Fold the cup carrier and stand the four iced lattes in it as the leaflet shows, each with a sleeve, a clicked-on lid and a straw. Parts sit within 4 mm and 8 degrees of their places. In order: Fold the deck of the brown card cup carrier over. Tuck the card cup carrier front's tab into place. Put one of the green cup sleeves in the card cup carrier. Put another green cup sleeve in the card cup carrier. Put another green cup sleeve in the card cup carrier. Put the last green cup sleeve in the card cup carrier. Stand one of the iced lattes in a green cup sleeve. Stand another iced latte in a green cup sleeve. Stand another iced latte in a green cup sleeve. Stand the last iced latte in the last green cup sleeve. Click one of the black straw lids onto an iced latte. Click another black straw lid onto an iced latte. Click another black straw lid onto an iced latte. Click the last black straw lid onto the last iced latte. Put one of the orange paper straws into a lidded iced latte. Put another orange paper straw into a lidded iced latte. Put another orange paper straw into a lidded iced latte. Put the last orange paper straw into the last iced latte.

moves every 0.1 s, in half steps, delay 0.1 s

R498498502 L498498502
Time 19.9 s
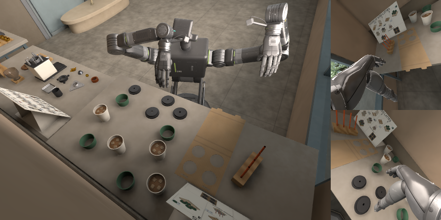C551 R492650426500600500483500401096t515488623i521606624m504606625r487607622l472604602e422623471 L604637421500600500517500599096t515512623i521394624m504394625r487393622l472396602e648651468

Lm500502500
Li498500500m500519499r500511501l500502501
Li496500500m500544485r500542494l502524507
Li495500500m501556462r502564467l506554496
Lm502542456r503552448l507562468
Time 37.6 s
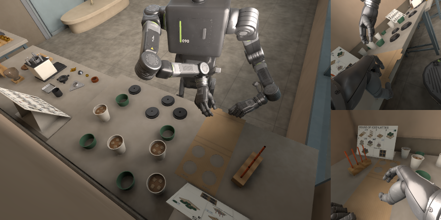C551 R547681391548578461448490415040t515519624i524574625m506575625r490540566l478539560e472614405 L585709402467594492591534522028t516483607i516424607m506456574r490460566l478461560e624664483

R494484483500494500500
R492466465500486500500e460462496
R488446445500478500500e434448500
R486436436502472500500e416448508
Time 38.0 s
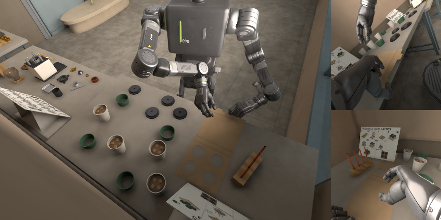C551 R547677387550579464453490413040t515519624i524574625m506575625r490540566l478539560e469611404 L585709402467594492591534522028t516483607i516424607m506456574r490460566l478461560e624665483

R483430430500470500500e419444514
R483434434500472500500e434436515
R488448447500478498500
R494460462500484498500
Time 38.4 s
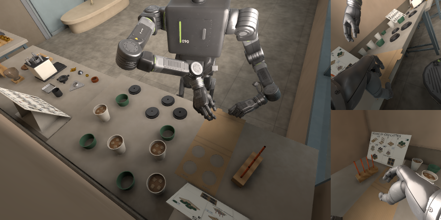C551 R544664374556579474470490405040t515519624i524574625m506575625r490540566l478539560e455600406 L584709402467594492592534522028t516483607i516424607m506456574r490460566l478461560e624665483

R496480480
hold
hold
R498498500500500500500
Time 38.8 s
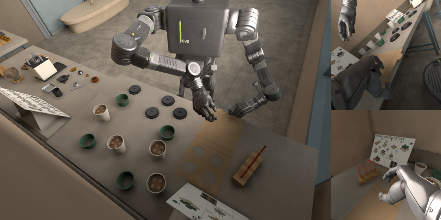C551 R544661371557578477475490404040t515519624i524574625m506575625r490540566l478539560e451594408 L584709402467594492591534522028t516483607i516424607m506456574r490460566l478461560e624665483

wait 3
R498500500
R499504504505500497500
R502510510512504491500e500506500
R504516518521506483500e496506501
R508522527532510477500e492510502
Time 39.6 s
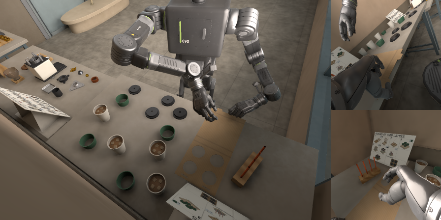C551 R544662372560577480473496404040t515519624i524574625m506575625r490540566l478539560e450595408 L584709402467594492591534522028t516483607i516424607m506456574r490460566l478461560e624665483

R512526536543514470500e490518502
R516530544552518466500e490524502
R521530551561524460500e491528504 Le494506499
R527524560570530454500e491530504
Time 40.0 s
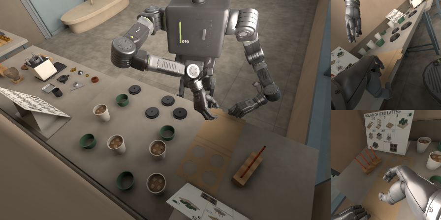C551 R548667380574567495466530411040t515519624i524574625m506575625r490540566l478539560e449598408 L584709402467594492592534522028t516483607i516424607m506456574r490460566l478461560e624665483

R533516565579534448500e487534507
R533516566588540444500e481538508
R537500564596546442500e484538510
R538484559604552440500e484540512
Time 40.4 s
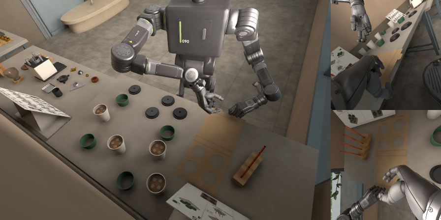C551 R555669393593537502469581451040t515519624i524574625m506575625r490540566l478539560e446605410 L584709402467594492591534522028t516483607i516424607m506456574r490460566l478461560e623665483

R538472553611556439500e483542514
R535464539620560439500e483546516
R532456524624564440500e483548518
R526450507630568439500e484548520
